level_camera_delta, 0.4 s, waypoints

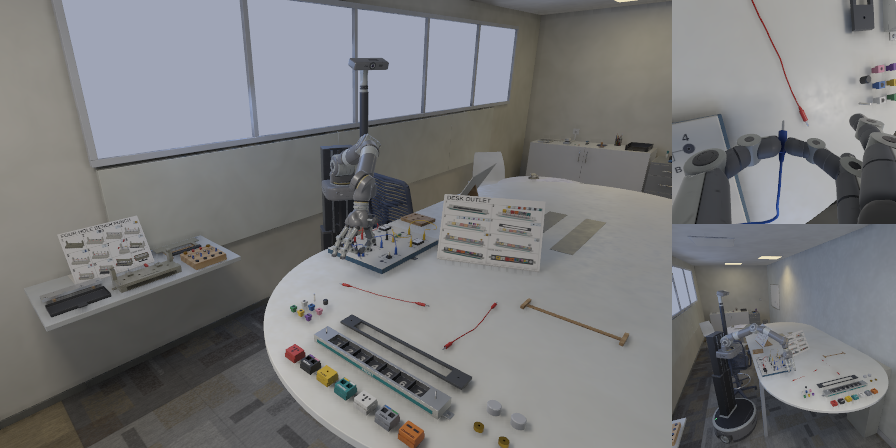R 74 676 1487, -8 96 -28, -83 -22 -51, 4, tips 0 -16 159, 30 94 176, 0 11 161, -30 94 177. Base. Camera 798, -1 35 94, 100 2 0

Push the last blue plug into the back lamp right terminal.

R540500513517462529496t500516490i500500500m500476483r500500501 B500500500
